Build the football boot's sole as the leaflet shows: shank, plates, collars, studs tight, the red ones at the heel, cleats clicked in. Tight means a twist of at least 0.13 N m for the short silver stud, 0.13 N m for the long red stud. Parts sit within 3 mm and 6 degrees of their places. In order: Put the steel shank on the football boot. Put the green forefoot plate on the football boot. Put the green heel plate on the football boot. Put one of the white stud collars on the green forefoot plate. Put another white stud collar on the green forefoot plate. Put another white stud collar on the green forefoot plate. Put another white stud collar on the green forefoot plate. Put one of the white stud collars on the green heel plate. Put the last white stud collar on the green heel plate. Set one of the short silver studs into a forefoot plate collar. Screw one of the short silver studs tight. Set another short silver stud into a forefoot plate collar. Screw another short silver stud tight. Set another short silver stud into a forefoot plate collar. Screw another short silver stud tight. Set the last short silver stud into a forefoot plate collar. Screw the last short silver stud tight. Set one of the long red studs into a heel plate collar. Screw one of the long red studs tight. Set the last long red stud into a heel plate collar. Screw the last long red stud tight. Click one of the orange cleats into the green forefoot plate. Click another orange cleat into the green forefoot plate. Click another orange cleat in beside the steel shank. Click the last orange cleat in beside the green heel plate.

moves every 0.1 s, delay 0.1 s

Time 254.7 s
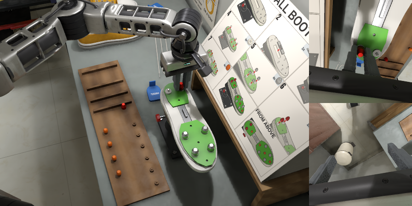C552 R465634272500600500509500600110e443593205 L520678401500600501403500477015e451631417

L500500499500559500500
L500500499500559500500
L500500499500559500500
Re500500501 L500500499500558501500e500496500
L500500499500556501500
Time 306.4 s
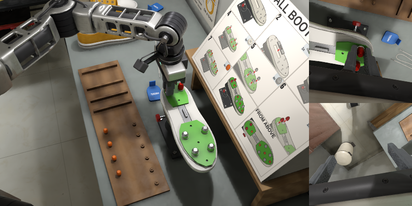C552 R465634272500600500509500600110e443593205 L511678398500600500472500596016e444633421

hold
L501500500500500500510
L501500500500500500509
hold
L500500500
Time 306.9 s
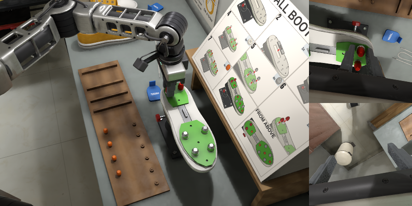C552 R465634272500600500509500600110e443593205 L512678398500600500474500596024e444633421

L499498500
L499489500
L496481499500499500500
L481485495500491500497
L464495493500482500500
L455509492499476500500
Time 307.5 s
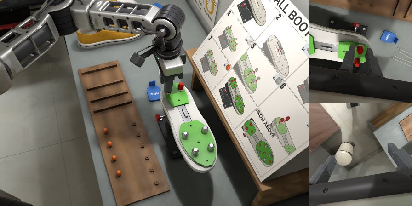C552 R465634272500600500509500600110e443593205 L508672397500600501468500595021e442632422

L453520490499473501500
L454527490500471501500
L455530491500469501500
L457532491499469500500
L459534491499471500500
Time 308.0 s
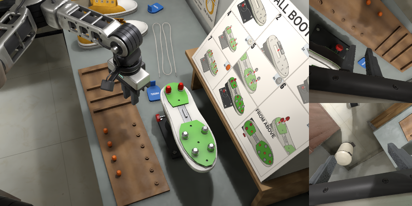C552 R465634272500600500509500600110e443593205 L483683392500600501425500566021e423633430

L463536492499474501500
L468537493499477501500
L479532496500485500500
L490523498500493500500
L496512499
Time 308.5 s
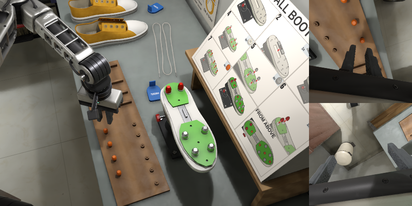C552 R465634272500600500509500600110e443593205 L465702388500600500404500527021e411631432

L499504500
hold
hold
hold
L501508500
L501516500
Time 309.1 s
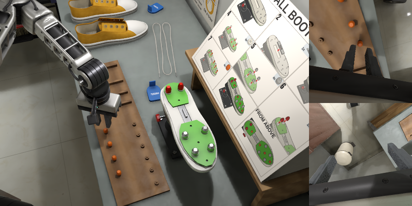C552 R465634272500600500509500600110e443593205 L464705388500600500403500525021e411631432

L500518500
L500515500
L500511500
L500507500
L500504500
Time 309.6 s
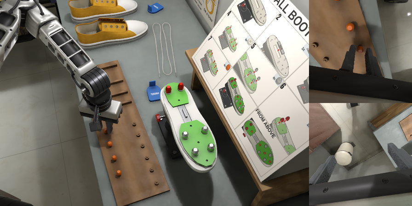C552 R465634272500600500509500600110e443593205 L464713388500600500403500526021e413633432

hold
hold
hold
L500500500500500500479
hold
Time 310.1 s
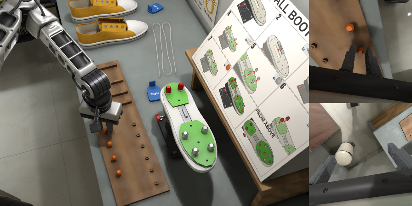C552 R465634272500600500509500600110e443593205 L464714388500600500403500526020e414633432

hold
hold
L500494500
L500483500
L506471497500498500500
L515463491500496500500
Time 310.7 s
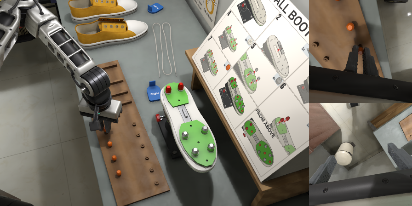C552 R465634272500600500509500600110e443593205 L464711388500600500403500525011e412632432

L523461485500493500500
L530463480500492500500
L535466477500491500500e544504490
L538469476500490500500e547500485
L539472476500490500500e546497482
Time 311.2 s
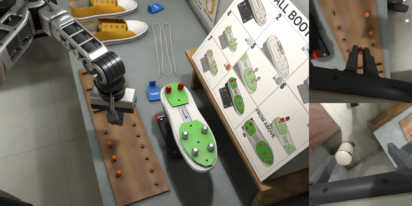C552 R465634272500600500509500600110e443593205 L478691379500600500401500513011e426634429

L539475475500490500500
L540476474500490500500
L541477474500490500500
L542479473500490499500
L542481473500490499500
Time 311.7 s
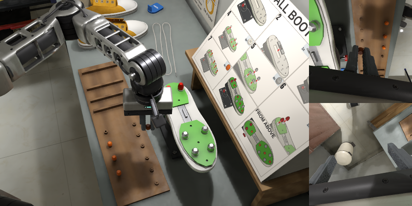C552 R465634272500600500509500600110e443593205 L500676365499600500400499493011e451632416

L543484473500490499500
L544487472500491499500
L544494472501491499500
L543503473501492499500
L534512480500495499500
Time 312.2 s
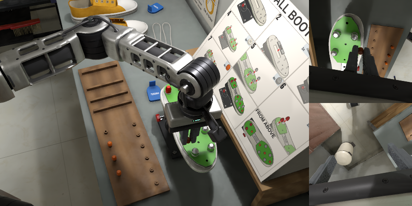C552 R465634272500600500509500600110e443593205 L524668349499600500403499474011e470628394

L518519490
L507518497
L502510500500500499500
hold
hold
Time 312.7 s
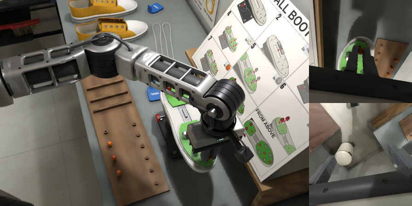C552 R465634272500600500509500600110e443593205 L534675343500600500405500470011e475630383

hold
hold
hold
L500500501
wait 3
L501501500
L501503500
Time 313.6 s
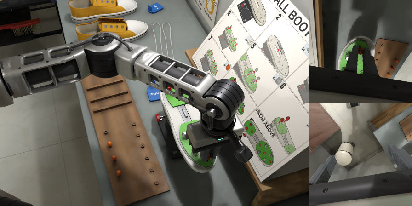C552 R465634272500600500509500600110e443593205 L534675344500600500405500470011e474630384

L500505500
L500505500
L500504500
L500504500
L500505500
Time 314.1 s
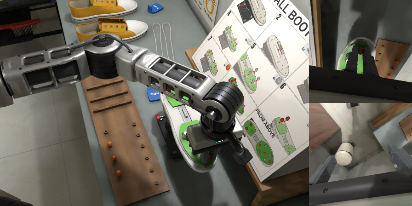C552 R465634272500600500509500600110e443593205 L534677344500600500405500470011e474631384

L500505500
L500503500
L500501500
L500501500
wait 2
L500505500
L500508500
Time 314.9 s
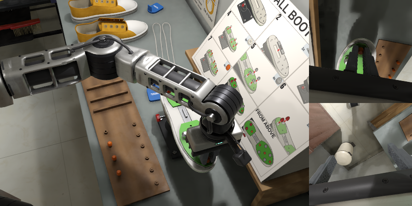C552 R465634272500600500509500600110e443593205 L534679344500600500405500470011e474632384

L500511500
L500513500
hold
L500511500
L500507500
L500503500
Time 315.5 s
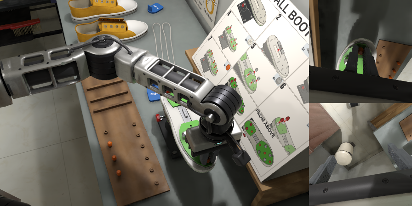C552 R465634272500600500509500600110e443593205 L534679344501600500405501470011e474632384

L500499500
L500497499
L500496499
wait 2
L500500500
hold
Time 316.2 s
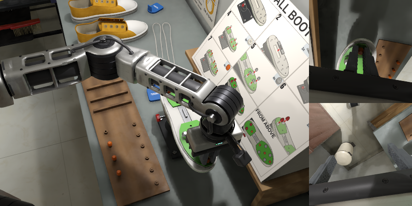C552 R465634272500600500509500600110e443593205 L534679344500600500405500470011e474632384

hold
hold
L500500500500500500510
hold
hold
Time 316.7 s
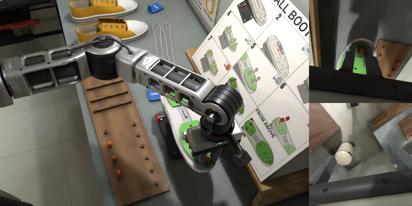C552 R465634272500600500509500600110e443593205 L534679344500600500405500470021e474632384

hold
L499495500
L498483500
L491476502
L473479504500502500500
L457489507500504500500
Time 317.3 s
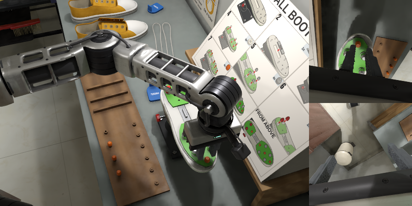C552 R465634272500600500509500600110e443593205 L530672344500600500405500470021e474629385

L451499508500504500500
L449508508500504501500
L449515508500505501500
L450520508500505501500
L451524507500505501500
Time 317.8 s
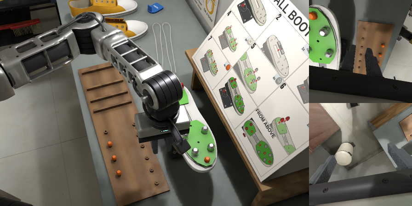C552 R465634272500600500509500600110e443593205 L503674349501600500402501479021e463632404

L454529506500505501500
L458534506500505501500
L464538506499505501500
L472542505499504501500
L480542503500503501500
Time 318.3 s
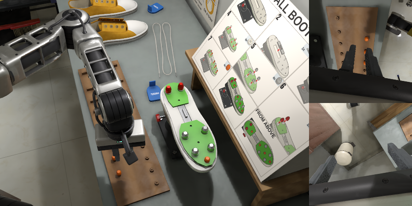C552 R465634272500600500509500600110e443593205 L481693352501600500401501488021e450639416

L490534501
L497522500500501500500
L499510500
hold
hold
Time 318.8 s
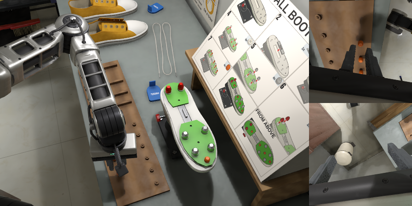C552 R465634272500600500509500600110e443593205 L477706353500600500400500490021e447644418

hold
hold
hold
L501499499
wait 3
L500508500e501499500
L500516500
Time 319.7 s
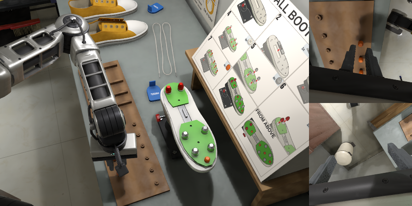C552 R465634272500600500509500600110e443593205 L477706352500600500400500490021e447644418

L500517500
L500515500
L500512500
L500508500
hold
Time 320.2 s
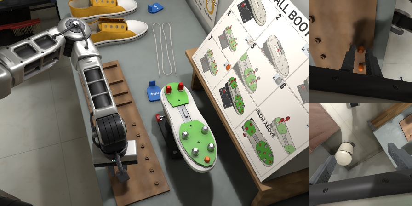C552 R465634272500600500509500600110e443593205 L477714352500600500400500490021e448646417

L500501500
hold
hold
L500500501500500500478
hold
L500500500
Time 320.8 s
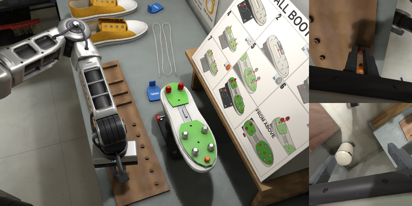C552 R465634272500600500509500600110e443593205 L477714353500600500400500490012e448647417

hold
L500498500
L500489500
L501478500
L505467500500498500500
L511458501500497500500
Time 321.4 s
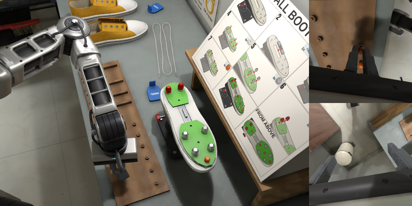C552 R465634272500600500509500600110e443593205 L477709352500600500400500490011e447645418

L520456502500496501500
L528459502500495501500
L534463502500495500500
L539467503501495500500
L543471503501495500500e519486484
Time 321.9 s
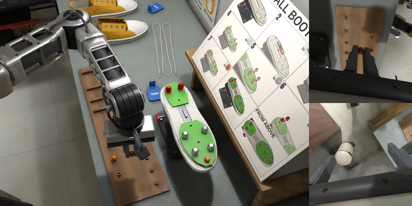C552 R465634272500600500509500600110e443593205 L490687353500600500402500482012e452638415

L545475503500495499500
L547479504500495499500
L548483504500496500500
L549488503500496499500
L546495504501496499500
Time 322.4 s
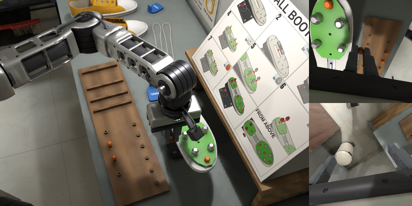C552 R465634272500600500509500600110e443593205 L515673355499600500404499473012e463632404

L533504503
L518512502
L507510502
L502504500
hold
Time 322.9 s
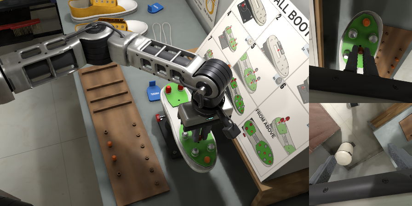C552 R465634272500600500509500600110e443593205 L530675357499600500405500470012e470631394

hold
hold
L500502500
L500504500
L500505501
L500504501
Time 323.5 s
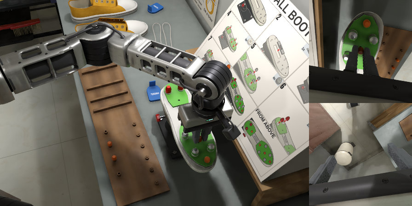C552 R465634272500600500509500600110e443593205 L530676357500600500405500470012e470632394

L500504500
L500505500
L500505500
L500504500
L500503500
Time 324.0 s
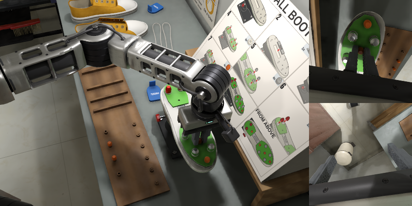C552 R465634272500600500509500600110e443593205 L530678357500600501405500470012e469633395

hold
hold
hold
L500504499
L500508499
L500510500499500500500
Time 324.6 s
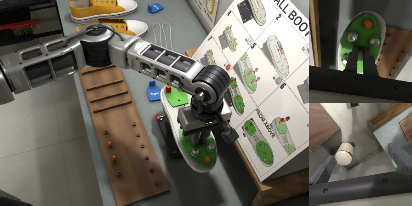C552 R465634272500600500509500600110e443593205 L530679357500600501405500470012e469633395

L500512500
hold
hold
L501507499
L501503499
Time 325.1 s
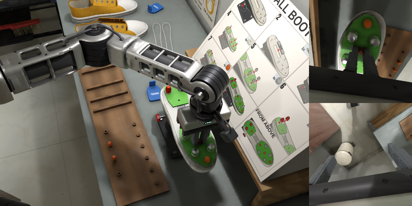C552 R465634272500600500509500600110e443593205 L530679357501600500405501470012e469633395

L501500499
L501497499
L501496499
hold
hold
L500500500500500500500
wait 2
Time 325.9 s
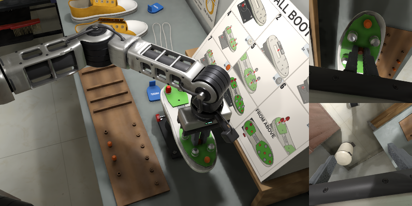C552 R465634272500600500509500600110e443593205 L530679357499600500405500470012e469633395

hold
L500500500500500500510
hold
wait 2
L500495500
L499483500500500499500
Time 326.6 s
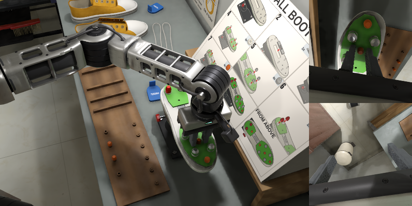C552 R465634272500600500509500600110e443593205 L530679357499600500405499470022e469633395

L491476500
L473480503
L458489506
L450499507
L448508507
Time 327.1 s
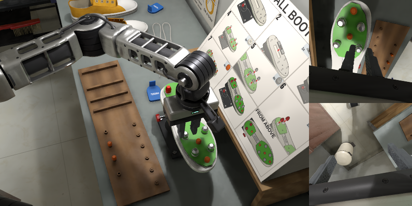C552 R465634272500600500509500600110e443593205 L519670358501600500405501470022e464630403

L448515507
L450520506
L452524506
L454529506
L458534506
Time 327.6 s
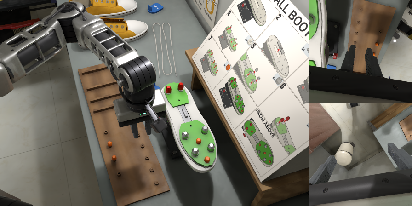C552 R465634272500600500509500600110e443593205 L491678362501600500405501470022e448635419

L464538505
L471542504
L480542502
L490534501
L497522501
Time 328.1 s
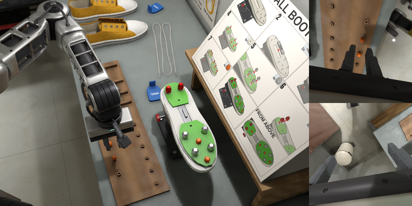C552 R465634272500600500509500600110e443593205 L474700364500600500405501470022e436639425

L499510500
hold
hold
hold
L501507500
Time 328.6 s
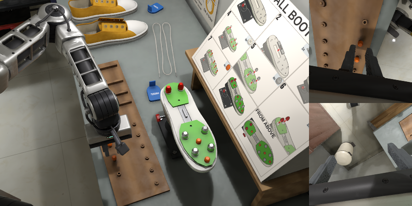C552 R465634272500600500509500600110e443593205 L473706364500600500405500470022e435641425

L500515500
L500517500e503502498
L500515500
L501511500
L500507500
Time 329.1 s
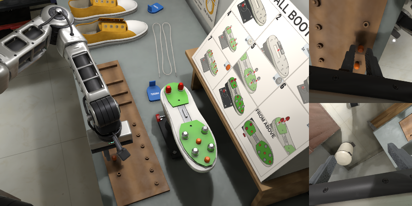C552 R465634272500600500509500600110e443593205 L473713364500600500405500470022e436642425

L500504500
hold
hold
L500500500
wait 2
L500500500500500500478
hold
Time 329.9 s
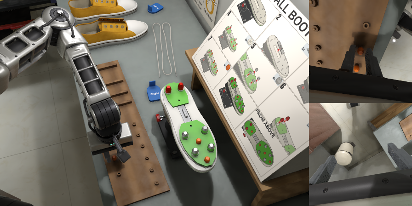C552 R465634272500600500509500600110e443593205 L473714364500600500405500470022e436643424

hold
hold
L500494500
L500484500
L503472501500498500500
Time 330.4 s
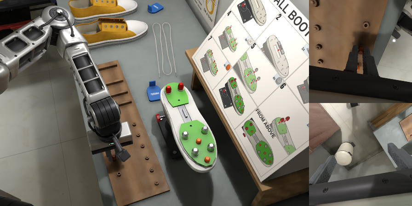C552 R465634272500600500509500600110e443593205 L473712364500600500405500470011e436643424

L507461501500494500500
L515457501500491501500
L524457502500490501500
L532460503500489500500
L537465503500488500500
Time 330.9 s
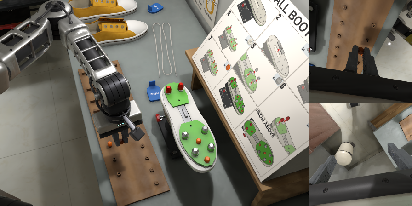C552 R465634272500600500509500600110e443593205 L481691365500600500410500457011e438638424

L541470503500487500500e524491486
L545473504501487500500
L547477504501487500500
L548481504500488499500
L549486505500489499500
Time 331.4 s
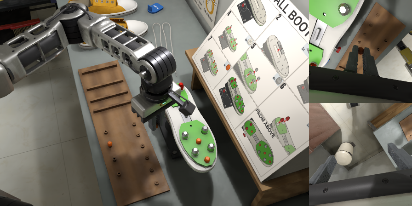C552 R465634272500600500509500600110e443593205 L505675367499600500423499436011e452634416

L549491505500490499500
L540499504501492499500
L525509502
L513512502
hold
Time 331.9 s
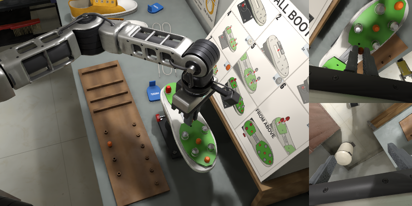C552 R465634272500600500509500600110e443593205 L525674369499600500433500426011e463632404

hold
hold
hold
L500501500
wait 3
L500501500
L500503500
